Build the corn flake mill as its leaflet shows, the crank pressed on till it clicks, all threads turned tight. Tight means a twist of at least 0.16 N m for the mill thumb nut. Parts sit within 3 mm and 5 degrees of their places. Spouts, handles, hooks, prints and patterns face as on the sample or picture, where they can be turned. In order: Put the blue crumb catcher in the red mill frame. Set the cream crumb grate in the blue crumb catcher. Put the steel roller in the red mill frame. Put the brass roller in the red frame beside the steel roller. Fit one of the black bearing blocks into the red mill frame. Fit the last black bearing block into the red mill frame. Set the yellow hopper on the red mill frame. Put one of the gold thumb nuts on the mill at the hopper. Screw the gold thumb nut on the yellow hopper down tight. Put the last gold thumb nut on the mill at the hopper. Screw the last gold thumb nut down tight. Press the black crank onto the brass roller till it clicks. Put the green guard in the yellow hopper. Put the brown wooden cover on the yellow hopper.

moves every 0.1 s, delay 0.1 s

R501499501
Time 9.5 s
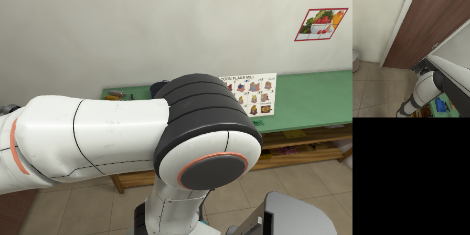C544 R377612272500600500409500541136t521485675i530648677m506649678r482650673l460647646e511536280 E434544

E509501
E532502
R500500500 E564505
E597507
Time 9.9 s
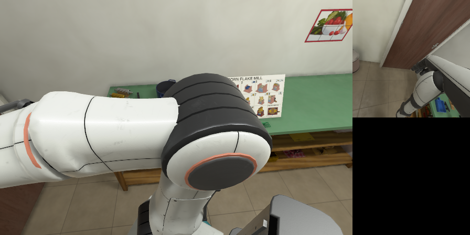C544 R383612286500600500414500551136t521485675i530648677m506649678r482650673l460647646e516536279 E441544

E624509
E639510
E640510
E628509
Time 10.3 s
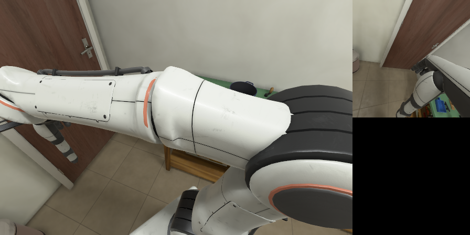C546 R423611337500600500448500585136t521485675i530648677m506649678r482650673l460647646e538535269 E469546

E603507
E569505
hold
hold
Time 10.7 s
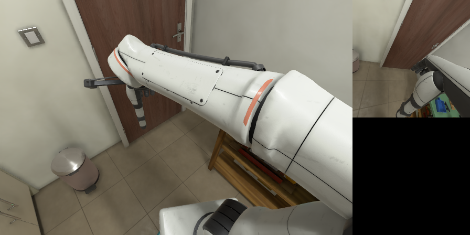C548 R475611362500600500488500599136t521485675i530648677m506649678r482650673l460647646e551535252 E493548

hold
hold
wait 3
B501500497
B503499490
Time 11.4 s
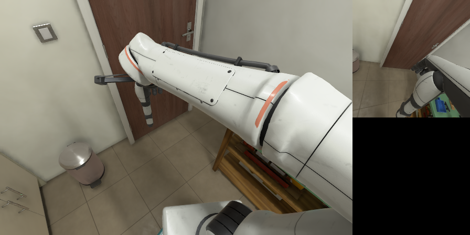C548 R479611363500600500491500600136t521485675i530648677m506649678r482650673l460647646e552535250 E495548

B505498481
B508497471
B511496461
B513495453
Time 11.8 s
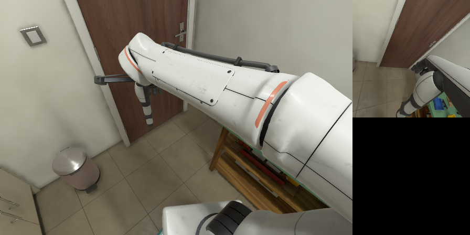C548 R479611363500600500491500600136t521484675i530648677m506649678r482650673l460647646e552535251 E495548

B515494445
B517494438
B518493433
B520492428
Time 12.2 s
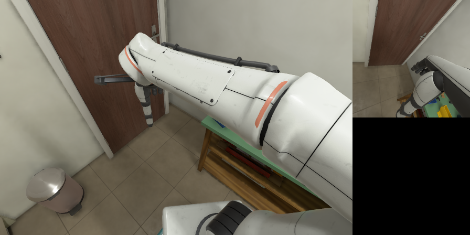C548 R479611363500600500491500600136t521484675i530648677m506649678r482650673l460647646e552535250 E495548

R502499500 B521491423
B521491422
B521491420
B522492420
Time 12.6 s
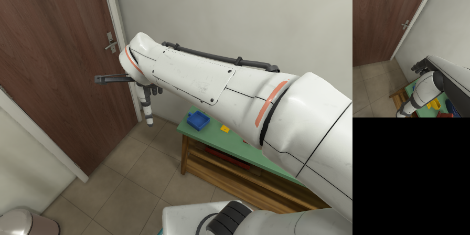C548 R479611363500600500491500600136t521484675i530648677m506649678r482650673l460647646e552535250 E495548

B522492420
B520492424
B519491426
B518492433
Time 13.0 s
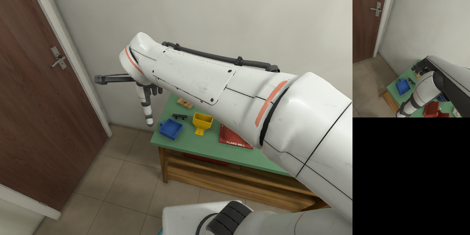C548 R479611363500600500491500600136t521484675i530648677m506649678r482650673l460647646e552535250 E495548

B517493438
B515495445
B513496452
B511496461
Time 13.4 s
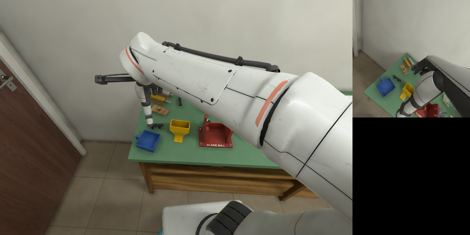C548 R479611363500600500491500600136t521484675i530648677m506649678r482650673l460647646e552535250 E495548

B508497471
B505498480
B503499490
hold
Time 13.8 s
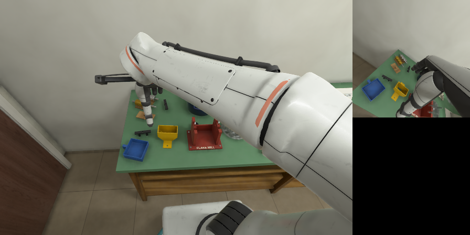C548 R479611363499600500491500600136t521484675i530648677m506649678r482650673l460647646e552535250 E495548

hold
hold
hold
hold
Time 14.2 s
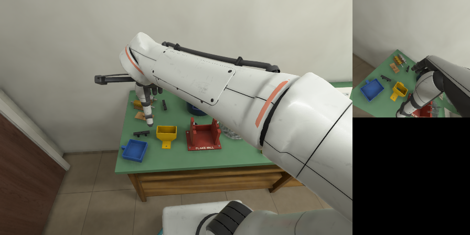C548 R479610363500600500491500600136t521484675i530648677m506649678r482650673l460647646e552535250 E495548

Ri501500500r500497501
Ri502500500m501500500r500465500l501486506
Ri503500500m502500500r501423476l505444506
Rm503500500r503418439l510414476
Rr503448430l508430440
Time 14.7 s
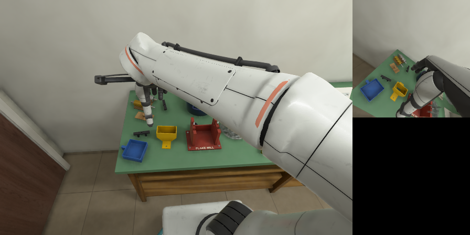C548 R479611363500600500491500600136t521484675i533648677m508649678r483571646l465586649e552535250 E495548

Rr502485453l504468438
Ri501500500l501496464
Rl501500492
Rt500503501i500494501m500497500r500501494l501501496
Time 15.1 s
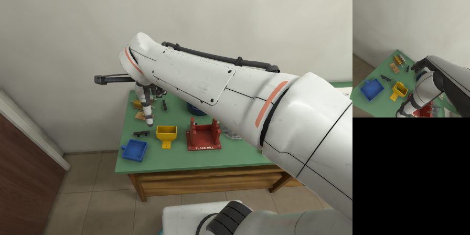C548 R479610363500600500491500600136t521484675i534648677m509649678r486556599l470554588e552535250 E495548

R499502500500502500500t500509501i500488501m500491500
R497505500500504500500t500511501i500486500m500488500
R494509500500508500500t500512500i500489500m500488500
R492513500500511499500t500511500i500489500m500488500
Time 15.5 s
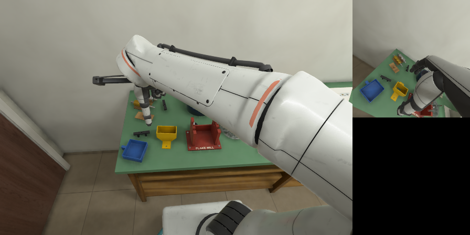C548 R478612363500600500495500600120t522495677i534634678m509639678r485557594l470555585e552535251 E495548

R489517500501514499500t500513500i500487500m500488500
R487519500501515499500t500513500i500488500m500488500
R487519500500516499500t500512500i500488500m500488500
R487518501500516499500t500511500i500488500m500488500
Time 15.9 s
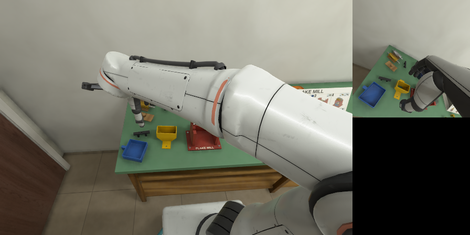C548 R473620363501600501517499599089t522510677i533619678m509623678r485557594l470555585e547533259 E495548

R487519501500516499500t500510500i500488500m500488500
R487519500500516499500t500510500i500488500m500488500
R487520500500516499500t500510500i500495500m500488500
R488519501500516499500t500509500i500495500m500495500
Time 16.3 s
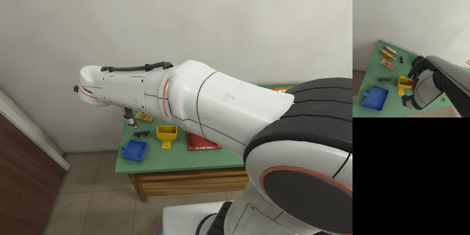C548 R467628363503600501541498591061t522523677i533603678m509608678r485557594l470555585e536533268 E495548

R488519500500516499500t500508500i500497500m500495500
R488519500500516499500t500502499i500496499m500497499l500500499
R488520500499516499500t501514497i499491498m500490497r500500497l500501497
R488519501499516499500t500499500i501500500m501500500r501500500l501500500
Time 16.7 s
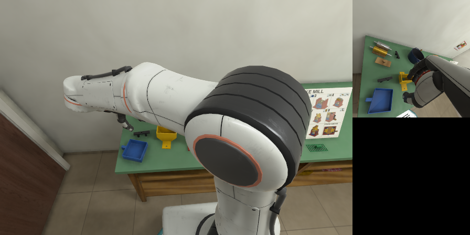C548 R461637363504600500563497578047t522531676i533599677m509601677r485557594l469555584e523536277 E495548

R488518501499516499500t500510499i500497500m500497500r500500498l501500499
R488519500500515500500t499496502i501504501m500503502r500500502l501499502
R487520500500516500500l500500501
R488518500499516499500
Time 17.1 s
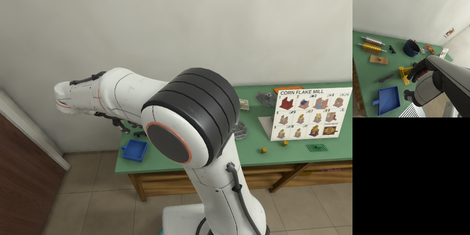C548 R456646363505600498580497560039t521537676i534597678m509598678r486557593l470555584e510542286 E495548

R488518501499516499500
R488519501499516500500t500499500
R488519501499515500500
R488518500499515500500
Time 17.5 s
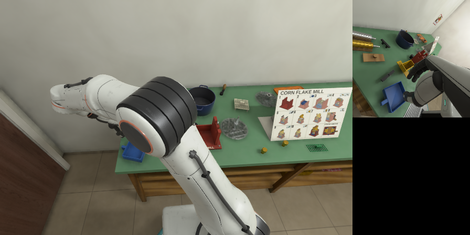C548 R450654364506600496592496538044t521534677i534599678m509599678r486557594l470556585e498551294 E495548

R488519500499516500500
R488519501499516500500
R488519501499516500500
R489518500499516500500
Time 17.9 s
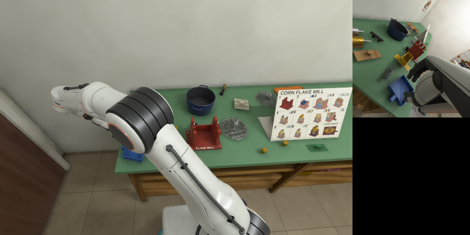C548 R444663364506600493599495515044t521534677i534599678m509599678r486557594l470556585e488562301 E495548

R489518500499516501500
R489518501499516501500
R490517501499514500500
R492514500499511500500
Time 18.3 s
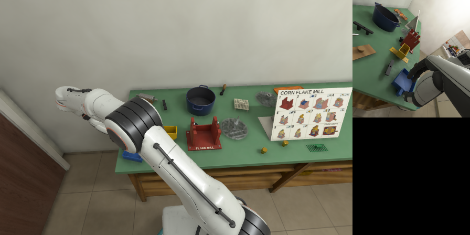C548 R438672364505599490599494488044t521533677i534599678m509599678r486557594l470556585e480577310 E495548

R494509500500508501500
R497504500500505501500
hold
hold
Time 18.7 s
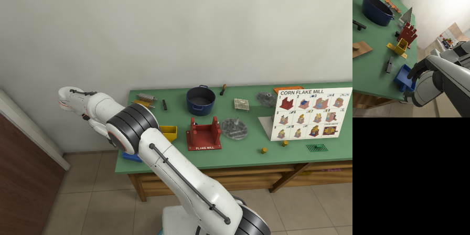C548 R436675364504599490598494479044t521533677i534599678m509599678r486557594l470556585e479582312 E495548

R501499499500500501500
hold
R501499499
hold
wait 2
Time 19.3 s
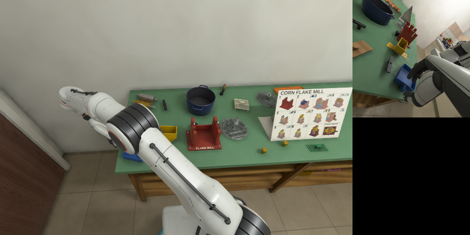C548 R436675364503599489598495479044t521533677i534599678m509599678r486557594l470556585e479582312 E495548

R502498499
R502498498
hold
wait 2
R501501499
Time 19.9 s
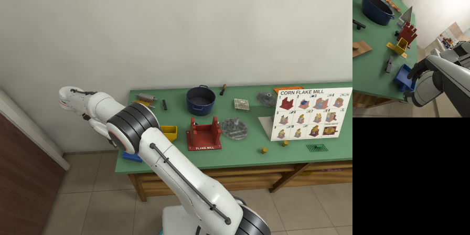C548 R436675364503599489598495479044t521533677i534599678m509599678r486557594l470556585e479581312 E495548

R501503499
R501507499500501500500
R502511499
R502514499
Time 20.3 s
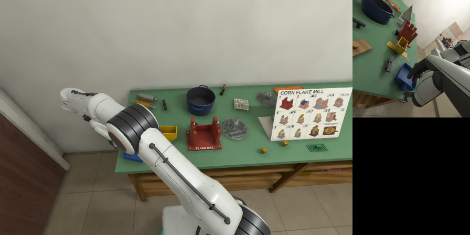C548 R436677364503599489597495478044t521533677i534599678m509599678r486557594l470556585e479582313 E495548

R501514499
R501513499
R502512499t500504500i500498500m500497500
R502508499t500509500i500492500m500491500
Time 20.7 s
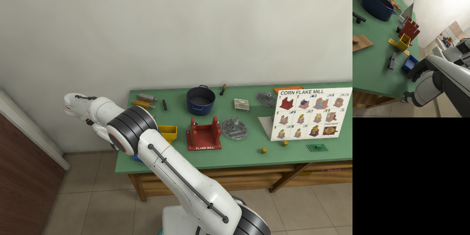C548 R437684364503599489597494478044t521534677i534599678m509599678r486557594l470556585e478585313 E495548

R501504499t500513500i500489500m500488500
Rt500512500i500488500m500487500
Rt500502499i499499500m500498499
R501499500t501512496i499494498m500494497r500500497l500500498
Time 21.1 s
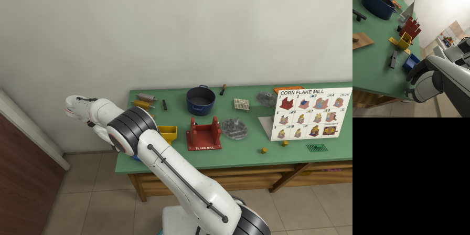C548 R437686364503599489597495478017t521547677i534587678m509585678r486557594l470556585e478586314 E495548

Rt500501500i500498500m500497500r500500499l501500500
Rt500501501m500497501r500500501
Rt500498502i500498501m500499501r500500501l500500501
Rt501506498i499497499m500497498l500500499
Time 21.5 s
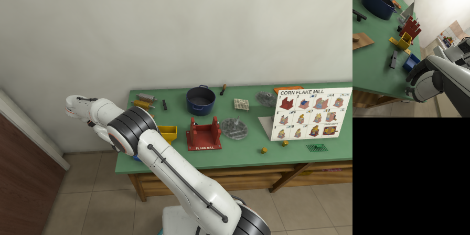C548 R437686364503599489597495478013t521549676i534585678m509583678r486557594l470555584e478586314 E495548

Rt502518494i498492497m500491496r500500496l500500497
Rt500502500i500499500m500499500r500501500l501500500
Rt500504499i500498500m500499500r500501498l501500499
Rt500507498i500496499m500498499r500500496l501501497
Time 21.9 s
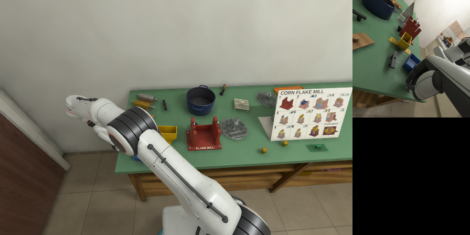C548 R437686364503599489597495478000t522559674i533580677m509578676r486557592l470555583e478586314 E495548

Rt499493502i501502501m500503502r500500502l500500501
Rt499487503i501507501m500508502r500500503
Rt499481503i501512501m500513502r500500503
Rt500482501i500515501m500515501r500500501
